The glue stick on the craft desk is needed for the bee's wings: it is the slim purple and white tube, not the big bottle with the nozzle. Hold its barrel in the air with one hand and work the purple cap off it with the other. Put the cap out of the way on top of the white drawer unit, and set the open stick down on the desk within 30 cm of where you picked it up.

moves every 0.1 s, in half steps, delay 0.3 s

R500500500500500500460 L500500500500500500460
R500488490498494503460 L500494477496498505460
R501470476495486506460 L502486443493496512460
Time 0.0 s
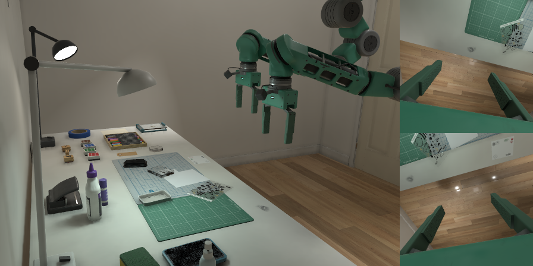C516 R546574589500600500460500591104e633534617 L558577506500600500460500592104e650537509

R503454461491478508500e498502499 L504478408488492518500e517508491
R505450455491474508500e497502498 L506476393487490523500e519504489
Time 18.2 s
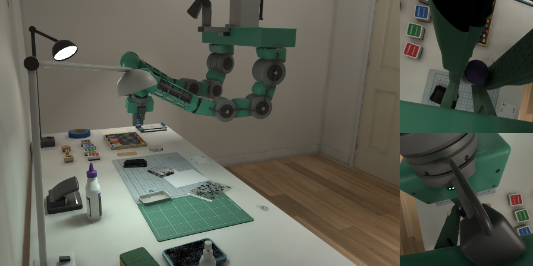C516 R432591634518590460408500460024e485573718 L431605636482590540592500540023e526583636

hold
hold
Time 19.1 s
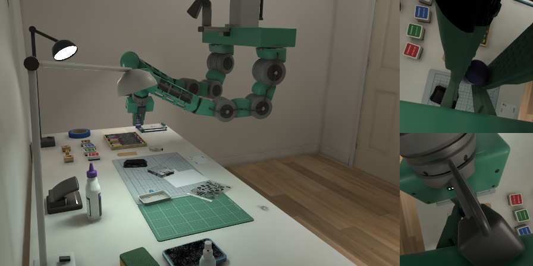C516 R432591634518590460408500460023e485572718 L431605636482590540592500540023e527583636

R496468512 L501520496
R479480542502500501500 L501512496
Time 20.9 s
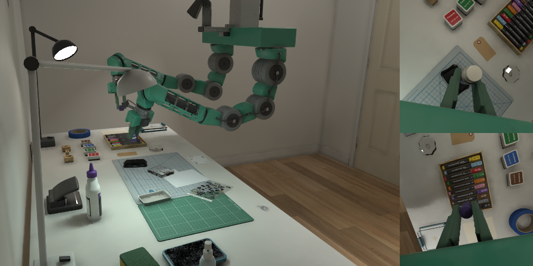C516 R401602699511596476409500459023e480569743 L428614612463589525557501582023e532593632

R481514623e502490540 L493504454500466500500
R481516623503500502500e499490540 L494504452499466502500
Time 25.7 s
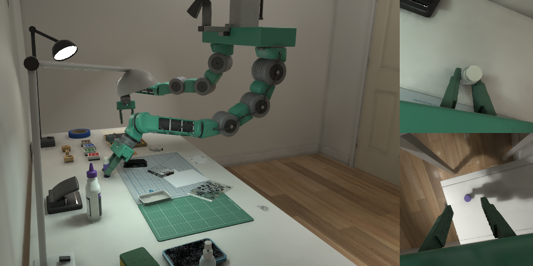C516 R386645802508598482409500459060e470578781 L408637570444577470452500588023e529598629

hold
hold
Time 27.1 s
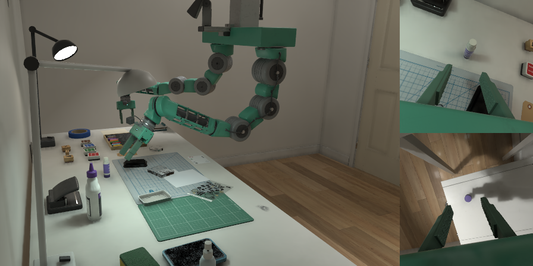C516 R386645802509598481409500459060e469578781 L428620581444577470452500588060e545606637

hold
hold
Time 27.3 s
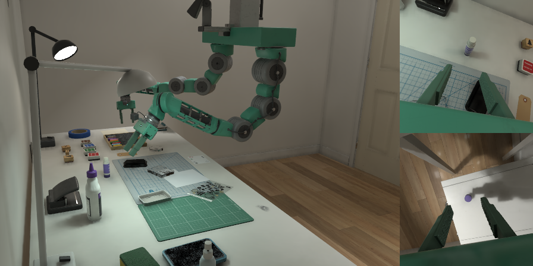C516 R386645802509598481409500459060e469578781 L430619582444577470452500588060e545606637

hold
hold
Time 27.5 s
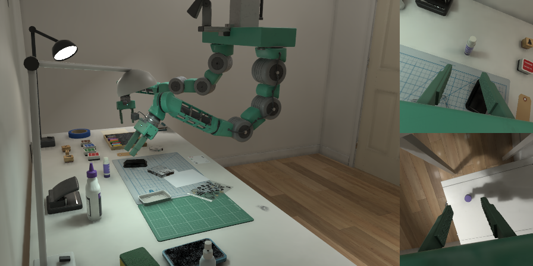C516 R386645802509598481409500459060e469578781 L430619582444577470452500588060e545606637

hold
hold
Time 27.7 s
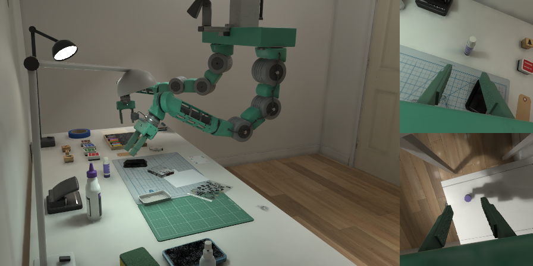C516 R386645802509598481409500459060e469578781 L430619582444577470452500588060e545606637

hold
hold
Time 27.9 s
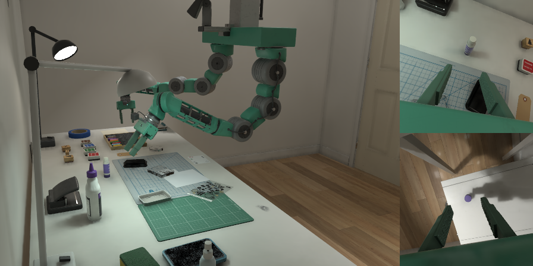C516 R386645802509598481409500459060e469578781 L430619582444577470452500588060e545606637

hold
hold
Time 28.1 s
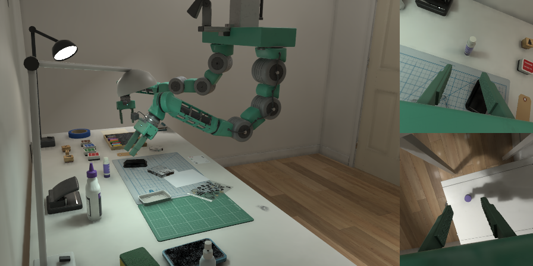C516 R386645802509598481409500459060e469578781 L430619582444577470452500588060e545606637

hold
hold
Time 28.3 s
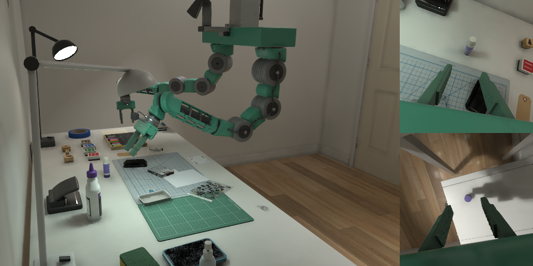C516 R386645802509598481409500459060e469578781 L430619582444577470452500588060e545606637

done
